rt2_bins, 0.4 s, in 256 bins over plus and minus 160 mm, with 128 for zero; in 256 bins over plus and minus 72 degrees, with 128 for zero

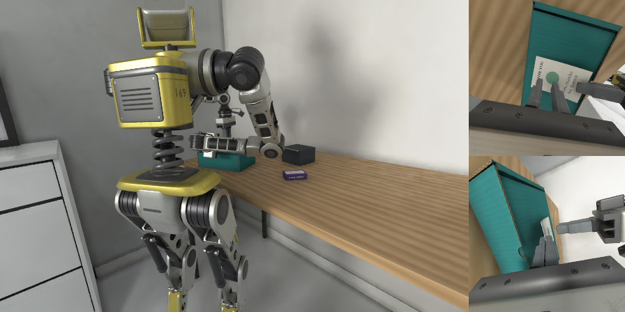R 392 24 102, 95 -3 -31, 31 -7 95, 0. L 465 17 121, 2 0 -100, -98 20 -2, 18. Base. Camera -560 -407 326, 90 35 -25, 34 -94 -6

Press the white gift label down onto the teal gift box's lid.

0 126 129 125 128 130 128 255 126 124 103 127 124 128 213 128 128 128
